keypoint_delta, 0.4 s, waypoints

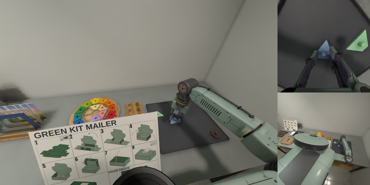R 231 517 369, 0 100 0, -78 0 63, 33. Base. Camera 1354, 0 64 77, 100 0 0

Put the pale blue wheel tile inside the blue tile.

R500503500474500522525500480 B500500500
